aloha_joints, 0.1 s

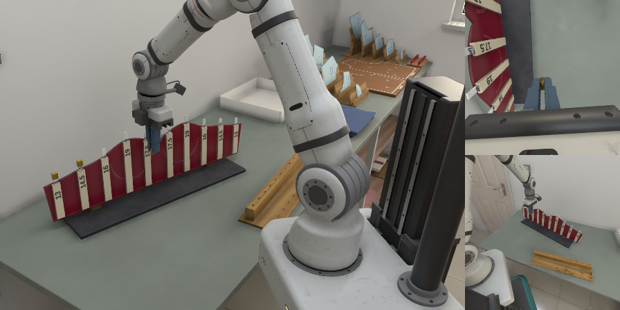R joints 54 26 105 0 48 -86, 364 -413 226, 0 0 -100, -53 85 0, 6. Torso joints 532. Base. Camera 461 682 768, -25 -85 -46, -97 26 4
[0.937, 0.453, 1.840, 0.001, 0.845, -1.498, 0.06, 0.532, 0.000, 0.000, 0.000]

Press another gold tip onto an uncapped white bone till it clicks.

[0.863, 0.504, 1.698, 0.000, 0.937, -1.389, 0.00, 0.532, 0.000, 0.000, 0.000]
